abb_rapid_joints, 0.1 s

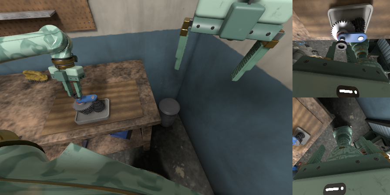R joints 126 20 -85 103 -99 121 -134, 346 -38 399, 0 0 -100, 0 -100 0, 110. L joints 120 82 -121 111 146 -122 83, 314 423 179, -33 -6 -94, 21 -98 -1, 32. Torso joints 393. Base. Camera 120 24 543, 59 20 -78, 32 -95 0
T_ROB_R: MoveAbsJ [125.9,19.8,-84.6,103.2,-98.9,121.1,-134.5], vmax, fine, tool0;
T_ROB_R: g_MoveTo 110.0;
T_ROB_L: MoveAbsJ [119.5,81.9,-120.6,111.4,145.8,-122.3,83.2], vmax, fine, tool0;
T_ROB_L: g_MoveTo 32.1;
Set_torso [392.6];
Set_base [0.0,0.0,0.0];

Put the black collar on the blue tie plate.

T_ROB_L: MoveAbsJ [118.7,81.7,-120.6,111.2,144.7,-121.0,82.3], vmax, fine, tool0;
T_ROB_L: g_MoveTo 17.9;
Set_base [0.1,-0.2,0.0];
